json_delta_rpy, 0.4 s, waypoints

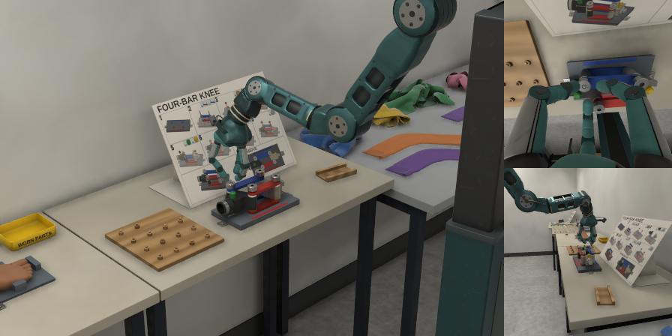R 575 45 120, 3 0 -100, -70 -72 -2, 30, tips 0 -23 152, 21 12 152, -19 11 151. Base. Camera -677 1552 1052, 56 -71 -42, -79 -62 -1

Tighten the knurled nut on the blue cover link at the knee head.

{"arm": {"position": {"x": -2.6, "y": -11.5, "z": 3.4}, "rotation": {"roll": -8.6, "pitch": -11.0, "yaw": 39.2}, "grip": 0.22, "thumb": {"thumb_x": 0.0, "thumb_y": -1.5, "thumb_z": 0.2}, "index": {"index_x": 0.4, "index_y": 0.1, "index_z": 0.0}, "middle": {"middle_x": -1.8, "middle_y": 0.9, "middle_z": 0.7}}}
